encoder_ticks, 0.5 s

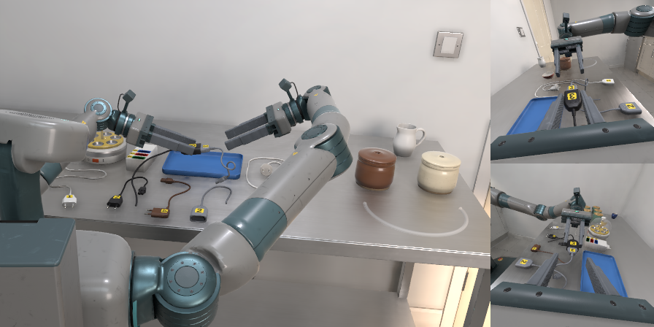R joints -62 136 48 46 2 91 -92, 720 -355 145, 6 89 -45, 100 -7 0, 70. L joints 78 -5 -41 54 -80 69 -49, 727 -247 119, -6 -95 -31, -100 6 0, 42. Torso joints 462. Camera -668 -240 691, 91 -10 -40, -9 -99 5
1341,3592,2592,2575,2069,3080,999,70,2934,1995,1582,2658,1135,2832,1494,42,462

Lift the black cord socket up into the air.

1342,3592,2592,2576,2069,3080,999,70,2935,1994,1583,2654,1140,2839,1489,32,462
